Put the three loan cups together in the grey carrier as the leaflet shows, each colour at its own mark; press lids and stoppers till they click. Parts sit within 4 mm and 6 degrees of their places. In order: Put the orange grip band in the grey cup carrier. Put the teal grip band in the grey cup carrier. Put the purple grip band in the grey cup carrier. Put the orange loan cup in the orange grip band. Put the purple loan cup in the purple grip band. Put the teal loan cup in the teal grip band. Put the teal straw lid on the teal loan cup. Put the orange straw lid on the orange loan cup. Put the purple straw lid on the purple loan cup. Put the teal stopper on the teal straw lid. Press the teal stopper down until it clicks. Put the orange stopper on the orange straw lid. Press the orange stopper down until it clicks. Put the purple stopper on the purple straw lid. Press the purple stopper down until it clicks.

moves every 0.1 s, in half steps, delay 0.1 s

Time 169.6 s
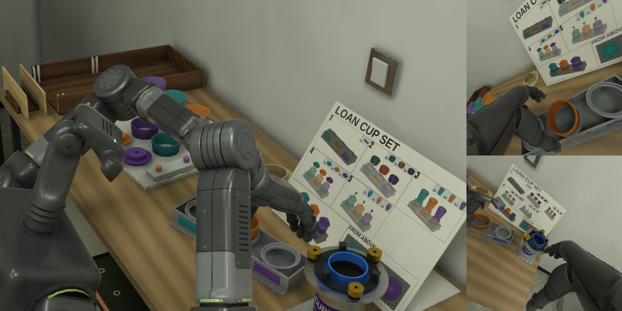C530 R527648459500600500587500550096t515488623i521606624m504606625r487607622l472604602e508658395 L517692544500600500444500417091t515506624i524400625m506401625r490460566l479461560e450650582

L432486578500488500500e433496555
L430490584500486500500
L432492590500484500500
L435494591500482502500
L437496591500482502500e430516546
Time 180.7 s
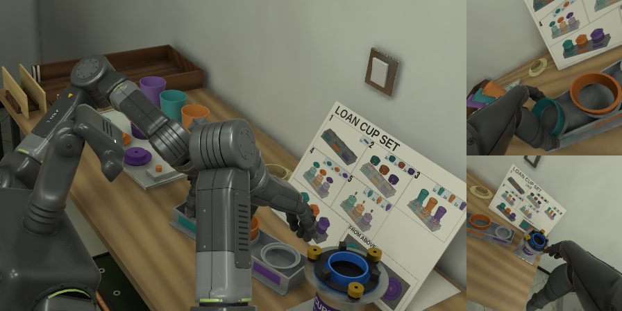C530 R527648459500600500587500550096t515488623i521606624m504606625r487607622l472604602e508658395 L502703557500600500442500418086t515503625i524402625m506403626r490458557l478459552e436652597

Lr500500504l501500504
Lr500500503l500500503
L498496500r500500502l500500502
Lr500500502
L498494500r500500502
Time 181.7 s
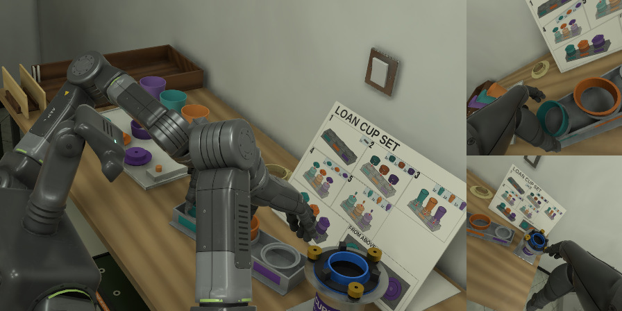C530 R527648459500600500587500550096t515488623i521606624m504606625r487607622l472604602e508658395 L501696557500600499442500418091t515506625i524400625m506400626r490460566l479460559e434650596

L460472546500494500500
L451480557500492500500
L443482569502490500500e434510535
L438486577500488500500e424514536
L434490585500486500500e420524538
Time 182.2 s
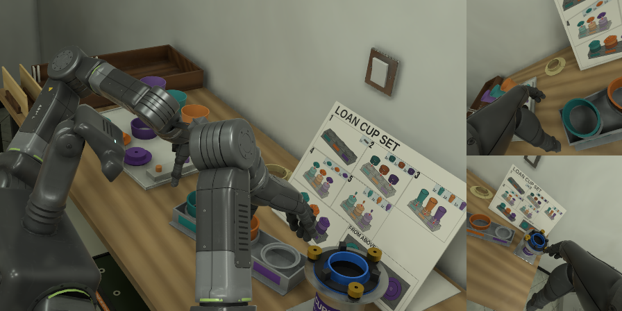C530 R527648459500600500587500550096t515488623i521606624m504606625r487607622l472604602e508658395 L492691569500600500447500415091t515506625i524400625m506400626r490460566l478461560e422651603

L435492591500484500500e422532536
L439494593500484502500e424534532
L441496595500484502500
L443496597502484500500
L447498599502482500500
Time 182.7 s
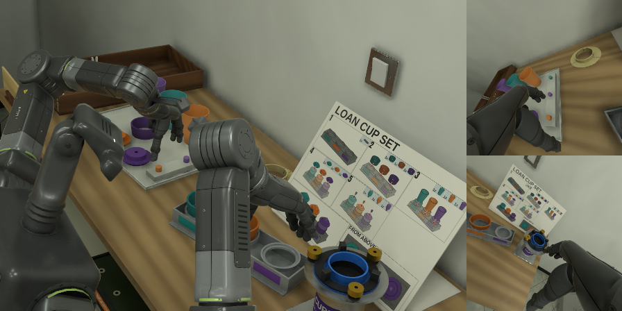C530 R527648459500600500587500550096t515488623i521606624m504606625r487607622l472604602e508658395 L475689595500600499460499408091t515506625i524400625m506400626r490460566l478461560e401658612

L453498601500482500500
L457500602500482500500e450534509
L459502602502482500500e456532506
L461502604502482500500e466526504
L465504604502484500500
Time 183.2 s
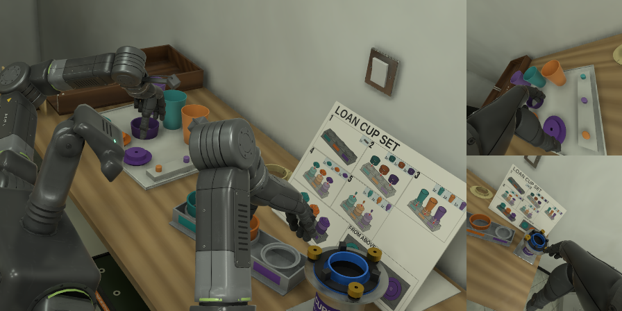C530 R527648460500600500587500550096t515488623i521606624m504606625r487607622l472604602e508658395 L465689618500600499473499404091t515506625i524400625m506400626r490460566l478461560e387669616

L469506602502486500500
L475510595502486500500
L480512585500488500500
L486514573502492500500
L487518559502494500500
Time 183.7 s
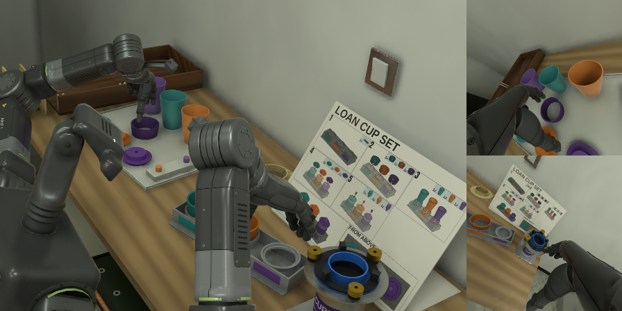C530 R527648460500600500587500550096t515488623i521606624m504606625r487607622l472604602e508658395 L458692644500600499486499401091t515506625i524400625m506400626r490460566l478461560e382675617

L490522549502494500500
L492524534e496504500
L497522520
L498514508502498498500
L498508502
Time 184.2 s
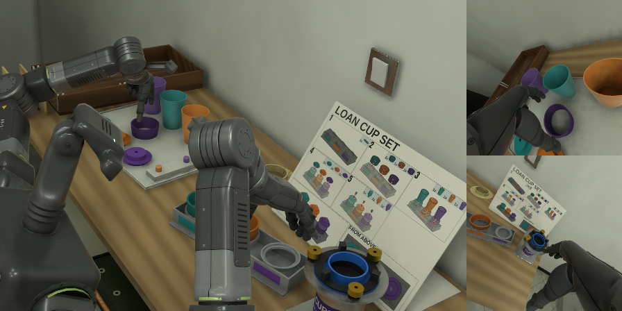C530 R527648460500600500587500550096t515488623i521606624m504606625r487607622l472604602e508658395 L456698656500600500490500401091t515506625i524400625m506400626r490460566l478461560e381677617

hold
L500498498500500500500
L500498498
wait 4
L500496496
hold
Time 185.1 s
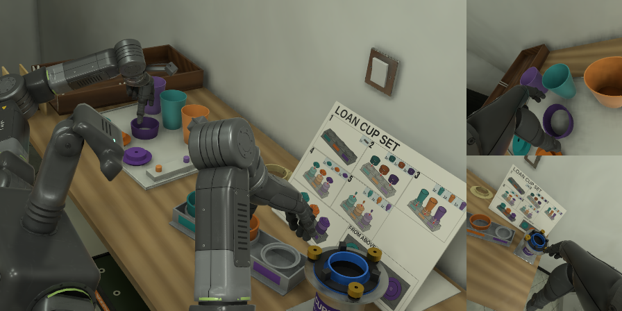C530 R527648460500600500587500550096t515488623i521606624m504606625r487607622l472604602e508658395 L456699656500600500490500400091t515506625i524400625m506400626r490460566l478461560e380678617

L500496496
hold
hold
hold
L502514498
L504530496
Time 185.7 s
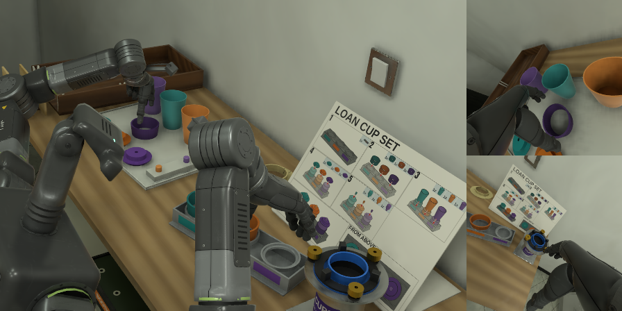C530 R527648460500600500587500550096t515488623i521606624m504606625r487607622l472604602e508658395 L457699656500600500490500400091t515506625i524400625m506400626r490460566l478461560e380678617

L502544498
L500544498
L498538498
L498526498
L500512498
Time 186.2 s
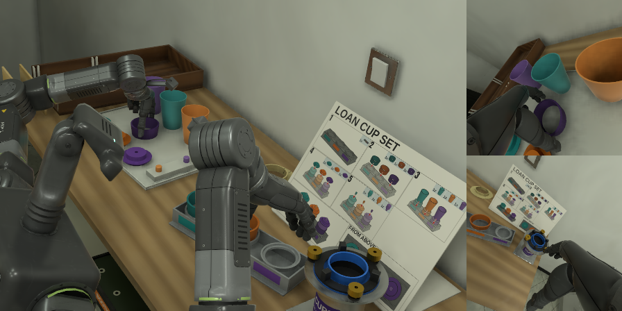C530 R527648460500600500587500550096t515488623i521606624m504606625r487607622l472604602e508658395 L457710656500600500490500400091t515506625i524400625m506400626r490460566l478461560e379682618

hold
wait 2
Lt500495500i500506500m500505500
Lt500489500i500512500m500511500
Lt500489500i500512500m500511500
Lt500499500i500501500m500501500
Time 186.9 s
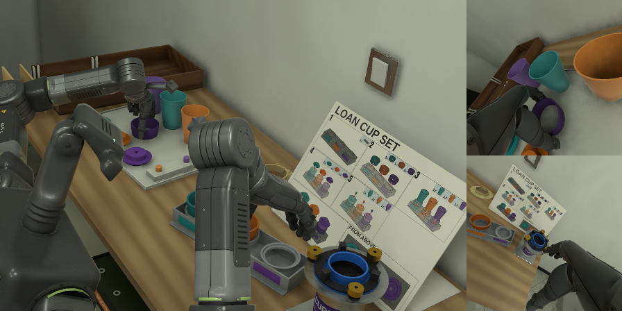C530 R527648460500600500587500550096t515488623i521606624m504606625r487607622l472604602e508658395 L457711656500600500490500400079t515500625i524407625m506406626r490460566l478461560e379682618

Lt500495500i500502500m500502499r500500499l501500499
Lt500488500i499505500m500505499r500500497l501500497
Lt500485500i499508500m500507499
Lr500500497l501500497
L500488494t501486500i500509501m500509500r500500497
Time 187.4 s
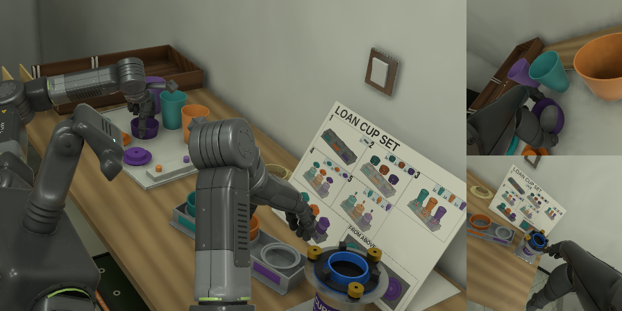C530 R527648460500600500587500550096t515488623i521606624m504606625r487607622l472604602e508658395 L457711656500600500490500400070t515495625i523411625m506410625r490460563l479461557e379682618

L499474486500498500500l501500498
L503464474500496500500i500509500r500500497l500500498
L508462462500496500500
L516464455m500507499r500499497l500500498
L522468451500502500500e520470497
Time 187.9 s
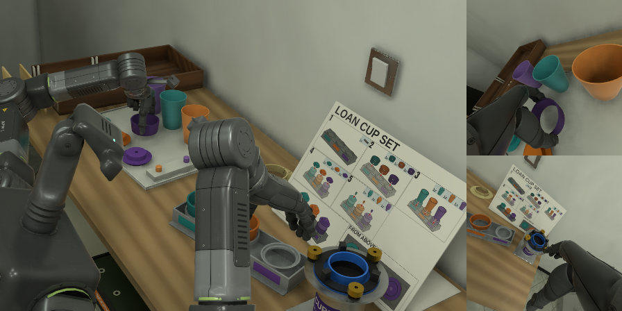C530 R527648460500600500587500550096t515488623i521606624m504606625r487607622l472604602e508658395 L458706651500600500493500400069t515496625i524412626m506411625r490460559l479461554e380680618

L529472448500508500500e520470497
L535474442500514500500t501485499i499508500r500499499l500499499
L541478436500516500500
L545480434500516500500
L545482434500516500500t501485500r500499499l500499499
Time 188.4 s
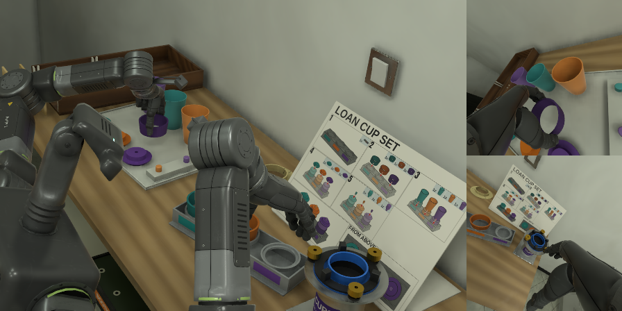C530 R527648460500600500587500550096t515488623i521606624m504606625r487607622l472604602e508658395 L465699639500600500486500401069t515496624i524412625m506411625r490459557l479460552e386674617

L541484438500516500500
L539486438498514500500
L541486434498514500500r499499499l500499499e540472492
L546484426500516500500e545464488
L552482415500516500500e555464485
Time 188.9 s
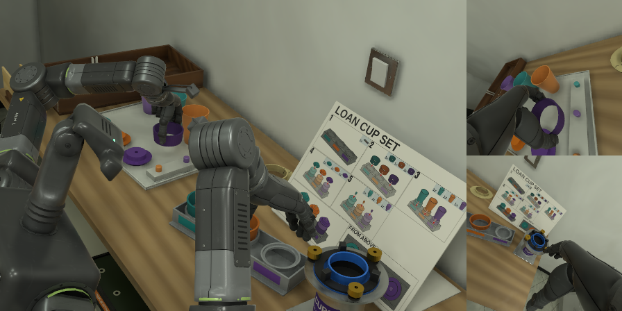C530 R527648460500600500587500550096t515488623i521606624m504606625r487607622l472604602e508658395 L477696621500600500472500404069t515496624i524412625m506411625r490458556l478459551e396668616

L557482409500516500500e563462481
L559484405500518500500
L559482405500518498500
L559484403498518498500
L557486407498516500500e572470464
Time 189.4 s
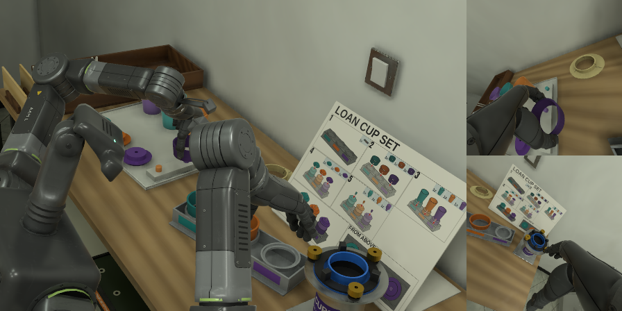C530 R527648459500600500587500550096t515488623i521606624m504606625r487607622l472604602e508658395 L490692600500600501459500409069t515496624i524412625m506411625r490457556l478458550e412659611

L552488413500516500500e564470463
L544488426500514500500
L539490434500512498500
L537494438500510498500
L539492438500510498500
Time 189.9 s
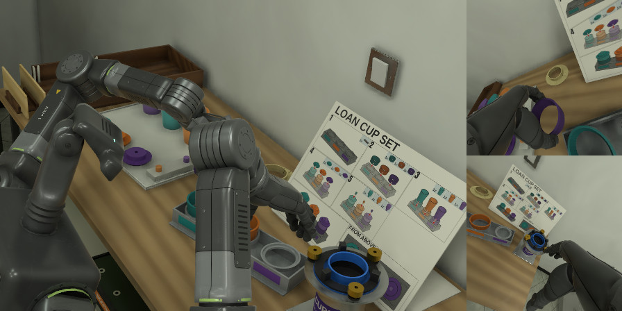C530 R527648459500600500587500550096t515488623i521606624m504606625r487607622l472604602e508658395 L505689576500600500446500416069t515496624i524412625m506411625r490457556l478458550e428652602

L541492436498512500500e548486460
L541492436498512500500
L541494436500512500500
L541496434500512498500
L543496432500512498500
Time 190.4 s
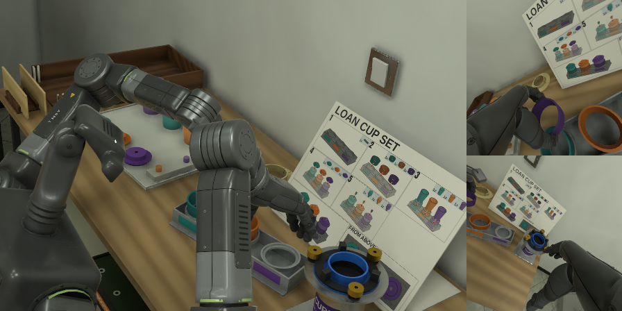C530 R527648459500600500587500550096t515488623i521606624m504606625r487607622l472604602e508658395 L516688560499600500438500422069t515496624i524412625m506411625r490457556l478458550e440649591

L545496432500512498500e549496447
L547498432500512500500e547496444
L547500434500514500500e545500444
L545502436500514498500
L545504440500514498500
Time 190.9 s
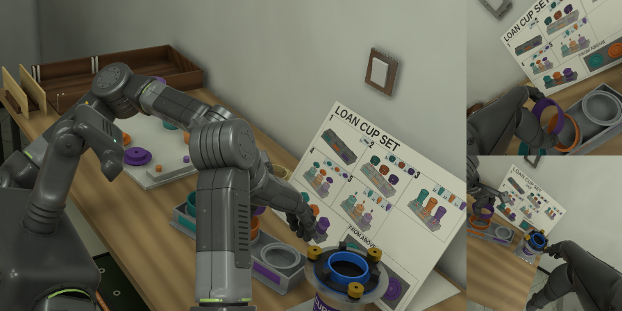C530 R527648459500600500587500550096t515488623i521606624m504606625r487607622l472604602e508658395 L528688542499600500430500429069t515496624i524412625m506411625r490457556l478458550e452648578

L543508444498514498500
L539512448500514498500
L536516452500512498500
L530524458500512500500
L522526467500512500500e519514475
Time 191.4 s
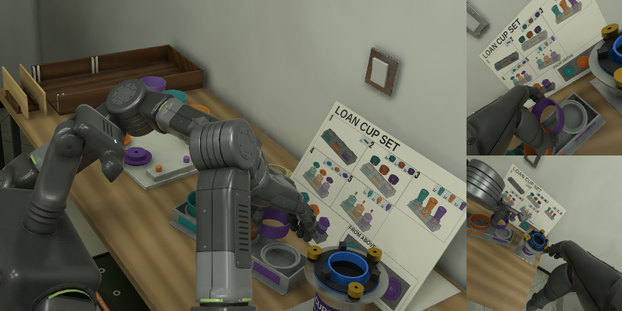C530 R527648459500600500587500550096t515488623i521606624m504606625r487607622l472604602e508658395 L539691527500600500422500438069t515496624i524412625m506411625r490457556l478458550e461652566

L513522479500508498500
L503514490500504498500
L500508496
hold
L498498500
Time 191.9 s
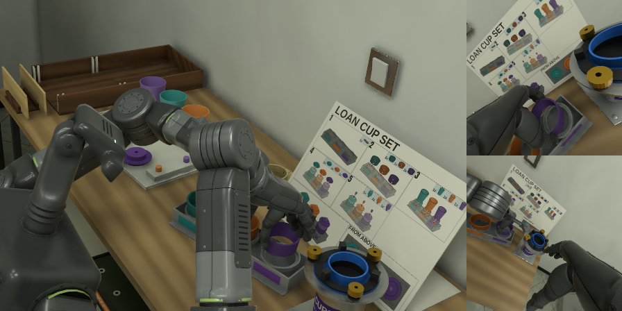C530 R527648459500600500587500550096t515488623i521606624m504606625r487607622l472604602e508658395 L543696522500600500418500443069t515496624i524412625m506411625r490457556l478458550e464655562

hold
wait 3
L496498502
hold
L496498502500502500500
hold
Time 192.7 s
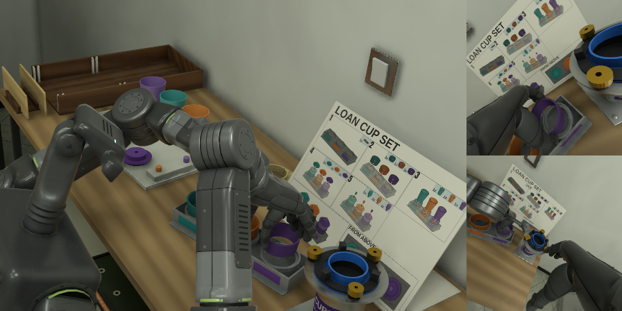C530 R527648459500600500587500550096t515488623i521606624m504606625r487607622l472604602e508658395 L543697522500600500418500443069t515496624i524412625m506411625r490457556l478458550e464655563

hold
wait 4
L502504496
L504512492
L504520494
L500522500e510522505
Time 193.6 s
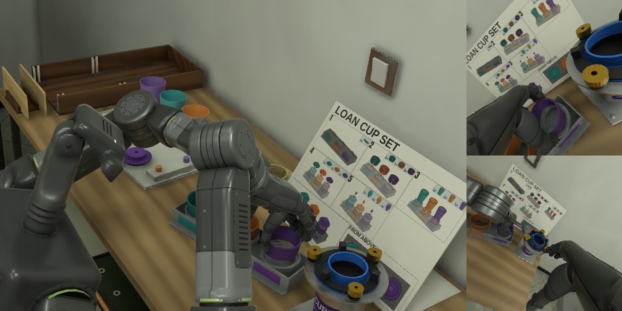C530 R527648459500600500587500550096t515488623i521606624m504606625r487607622l472604602e508658395 L544698521500600500417500444069t515496624i524412625m506411625r490457556l478458550e465655562

L498520502e512526507
L496516502e512524505
L496508500
hold
hold
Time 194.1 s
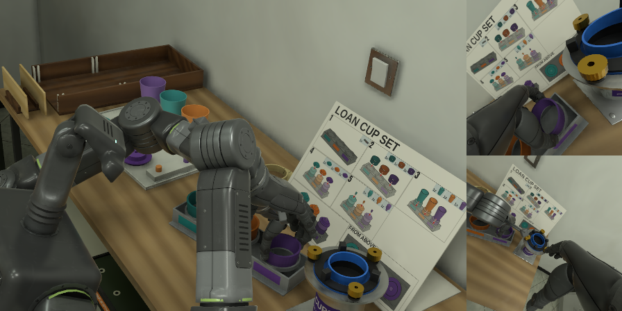C530 R527648459500600500587500550096t515488623i521606624m504606625r487607622l472604602e508658395 L544703521500600500417500443069t515496624i524412625m506411625r490457556l478458550e467660564

Lt501492500i499504500m500503500
Lt500499500i500500501m500501500
L498496500t500501500i500499500m500499500
Lt500501500i500499500m500498500
L498494500t500502500i500498500m500498500
L498490502t500503500i500497500m500497500
L496476502t500508500i500492500m500492500r500501504l501501503
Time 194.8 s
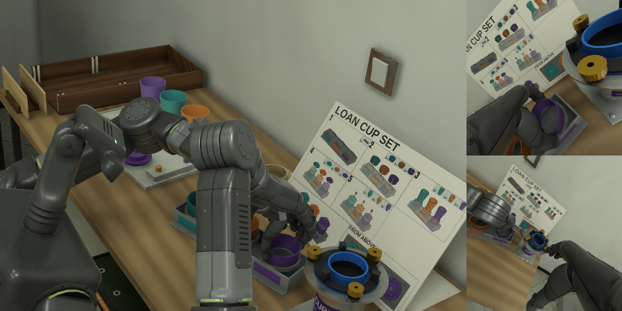C530 R527648459500600500587500550096t515488623i521606624m504606625r487607622l472604602e508658395 L544703521500600500417500443074t516498624i524410626m506409625r490457556l478458550e467660563

L496460502i500492500m500492500l500501503
L491450512r500502507l501502506
L485452529l500501504
L477462553t499500500r500500503l500500503
L469470568r500500502l500500502e467490556
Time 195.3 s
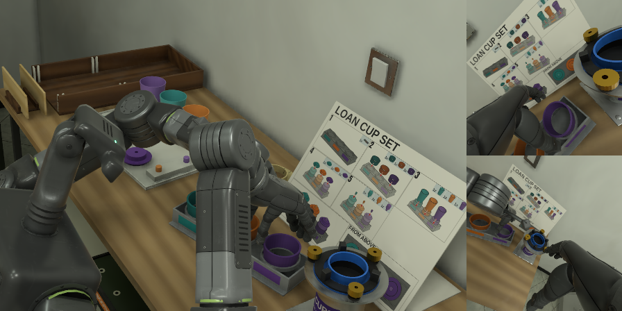C530 R527648459500600500587500550096t515488623i521606624m504606625r487607622l472604602e508658395 L542693525500600500418500443091t516506624i524401626m506400625r490460563l478460557e465657565

L462476582r500500502e459490566
L459480592e452494573
L455482598r500500501l501500501e448502577
L455484602r500500501e444506575
L453486605e442512573
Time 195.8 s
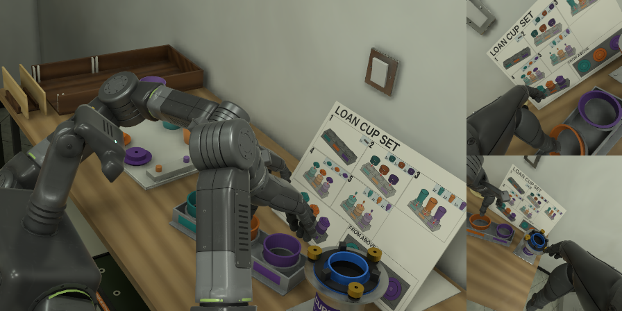C530 R527648459500600500587500550096t515488623i521606624m504606625r487607622l472604602e508658395 L533688547500600500417500444091t515506624i524401626m506400625r490460565l478460559e454655582

L451490609e437514569
L451490609e433516565
L453492609e435520559
L453490607e433520553
L451492609e436522547
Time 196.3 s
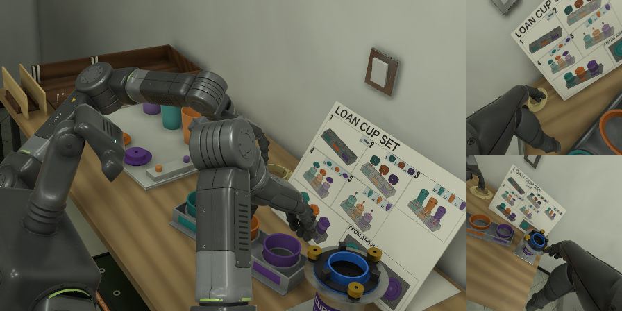C530 R527648459500600500587500550096t515488623i521606624m504606625r487607622l472604602e508658395 L522686575500600500417500444091t515506624i524401626m506400625r490460566l479460559e437658600

L451492609e434524543
L451492609e440524537
L451492609e440526533
L453492607e447524527
L453494609e449522523
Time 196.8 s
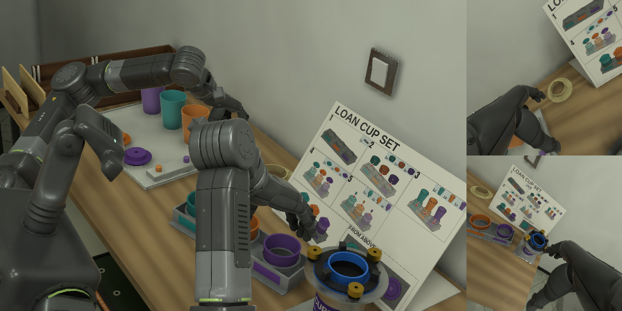C530 R527648459500600500587500550096t515488623i521606624m504606625r487607622l472604602e508658395 L511684600500600500417500444091t515506624i524401626m506400625r490460566l479460559e421664611

L453494607e453520518
L451494607e459522516
L451496609e465522514
L455500602e470516510
L459500594e478512507
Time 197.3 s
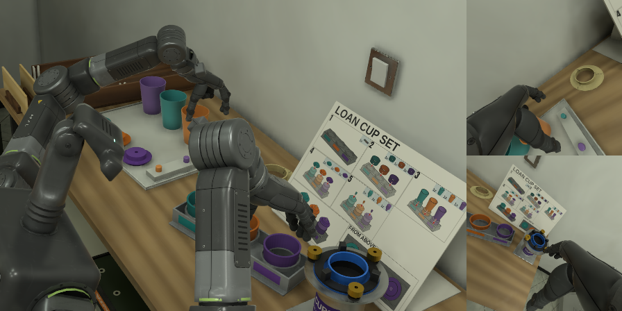C530 R527648459500600500587500550096t515488623i521606624m504606625r487607622l472604602e508658395 L500683628500600500417500444091t515506624i524401626m506400625r490460566l479460559e409670616

L464502578e482512505
L471502564e486508503
L478502545
L485500529
L493500514
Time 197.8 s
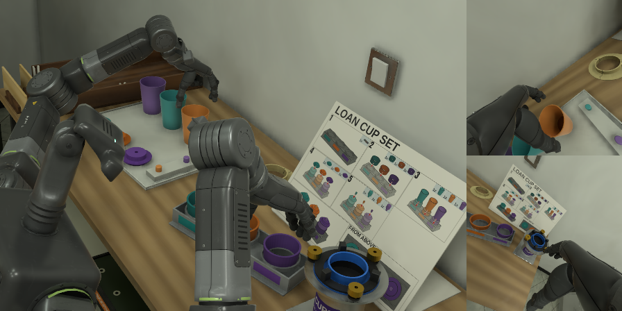C530 R527648460500600500587500550096t515488623i521606624m504606625r487607622l472604602e508658395 L492684648500600500417500444091t515506624i524401626m506400625r490460566l479460559e404672617

L496500506
hold
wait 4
L500498496
hold
hold
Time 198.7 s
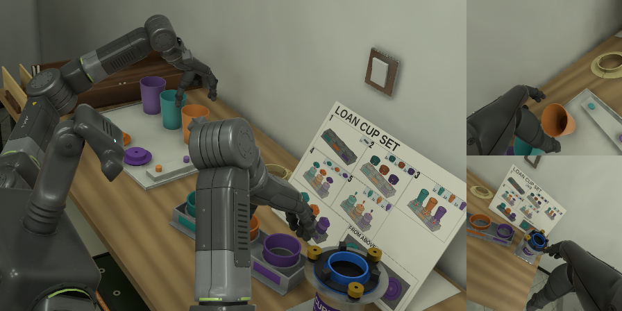C530 R527648460500600500587500550096t515488623i521606624m504606625r487607622l472604602e508658395 L491685650500600500418500443091t515506624i524401626m506400625r490460566l479460559e404673617

hold
L500512498
L502528498
L500540500
L500540500
L498534498
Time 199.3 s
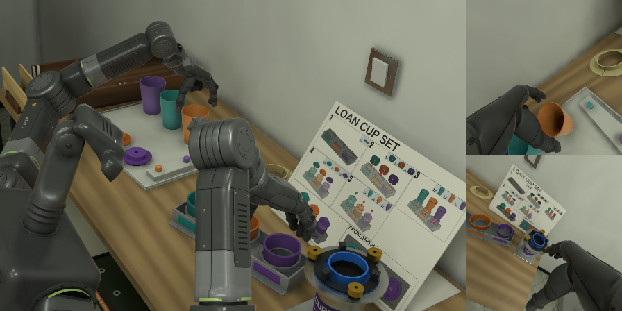C530 R527648460500600500587500550096t515488623i521606624m504606625r487607622l472604602e508658395 L492690650500600500417500444091t515506624i524401626m506400625r490460566l479460559e403675618

L498524498
hold
hold
hold
Lt500496500i500502500m500503500
L500498498t500491500i500507500m500508500
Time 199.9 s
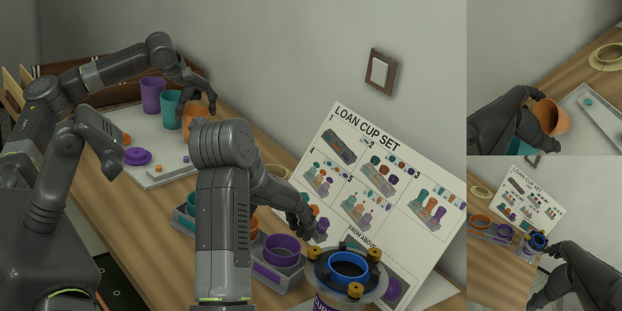C530 R527648460500600500587500550096t515488623i521606624m504606625r487607622l472604602e508658395 L492696650500600500418500443090t515506624i524401626m506401625r490460566l479460559e401678619

Lt500487500i500510499m500512500
Lt500489500i500510499m500512500
Lt500494500i500504500m500505500
Lt500498500m500501500
Lt500492500i499503500m500502499r500500499
Lt500487500i499507500m500506499r500500497l500500498
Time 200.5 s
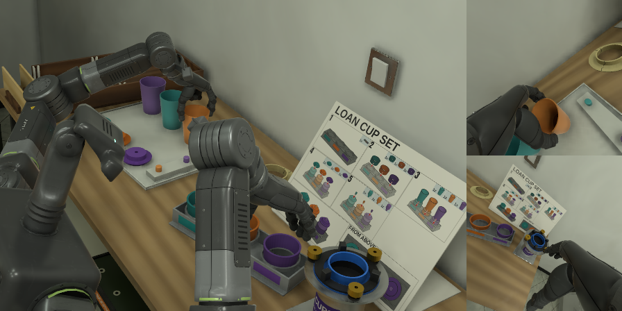C530 R527648460500600500587500550096t515488623i521606624m504606625r487607622l472604602e508658395 L492696650500600500418500443069t515495624i524411625m506411625r490460566l479460559e401678619

L498494498t501483499i499508500m500508499
L498478498r500500497l501500497
L502458494i500508500r500500497
L507442484500498500500i500509500m500508499l501499498
L516436469r500500497l500500498e527462487
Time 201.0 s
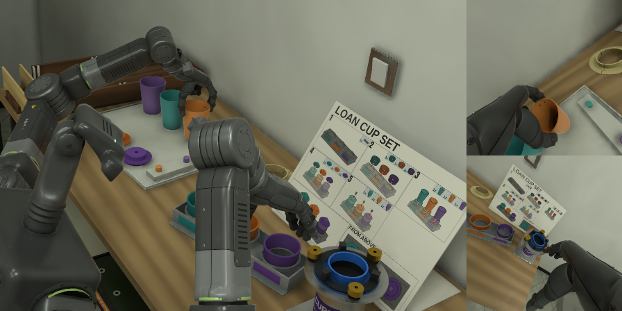C530 R527648460500600500587500550096t515488623i521606624m504606625r487607622l472604602e508658395 L492691649500600500418500443066t515493624i524412625m506412625r490460561l479460556e402676619

L528436451500498500500
L537436432500496500500r500499497l500500498
L544444418500496500500
L547448407500496500500
L549458399500496500500r500499498l500499498e551464473
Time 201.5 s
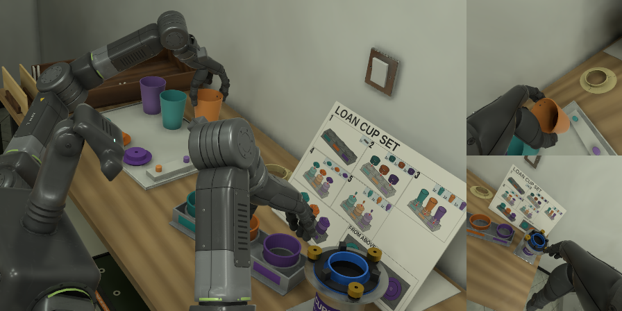C530 R527648460500600500587500550096t515488623i521606624m504606625r487607622l472604602e508658395 L500677636500600500419500441066t515493624i524412625m506412625r490459558l479460553e411667615

L547462395500494500500e551462469
L545470392500494500500e548460465
L541476392500494500500r500498499l500499500
L538482388500494500500
L534484386
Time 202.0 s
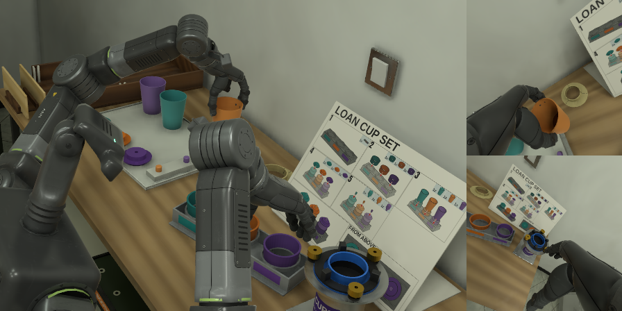C530 R527648459500600500587500550096t515488623i521606624m504606625r487607622l472604602e508658395 L511669609500600500422500437066t515493624i524412625m506412625r490458556l478459551e423657607

L526488385500496500500
L520492385500494500500e542474458
L516500385498494500500e540474456
L514504385498494500500e540474452
L510508385
